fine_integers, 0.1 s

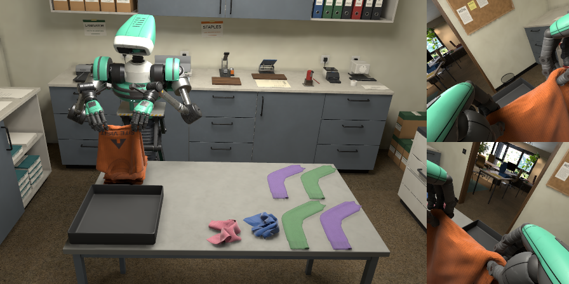R 588 -77 320, 17 33 -93, 93 25 26, 1, tips 21 43 122, 22 61 126, 3 58 125, -12 64 120, -27 55 109. L 584 60 321, 22 -25 -94, -95 16 -26, 3, tips 13 -43 122, 18 -61 126, 4 -60 126, -13 -52 122, -28 -53 109. Base. Camera 2142 345 1012, -90 5 -44, 4 100 3
58799,-7681,31983,-17991,-24280,-5800,143,2076,4298,12181,2185,6078,12567,335,5805,12458,-1178,6359,12016,-2723,5503,10890,58438,5972,32084,-19552,23901,-5291,282,1313,-4257,12199,1814,-6094,12649,430,-5985,12643,-1274,-5170,12207,-2777,-5342,10923,0,0,0

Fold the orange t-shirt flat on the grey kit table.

60888,-7518,31901,-17985,-24284,-5805,0,1866,6499,11076,2029,4214,11840,411,5109,12120,-1180,6441,12022,-2715,5500,10891,60536,6135,31987,-19561,23890,-5296,0,1886,-6564,11096,1944,-3953,11841,454,-4943,12164,-1268,-5224,12192,-2773,-5338,10924,-1,-5,-1
